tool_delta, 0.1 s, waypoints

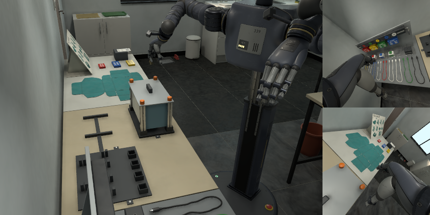R -30 525 1530, 0 100 0, -52 0 86, 96, tips 15 -12 123, 21 106 124, 4 106 125, -13 106 122, -28 104 102. L 291 313 669, 0 100 0, 70 0 71, 96, tips 15 12 123, 21 -106 124, 4 -106 125, -13 -107 122, -28 -104 102. Base. Camera 1638, 0 48 88, 100 -1 0

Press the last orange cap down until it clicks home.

done
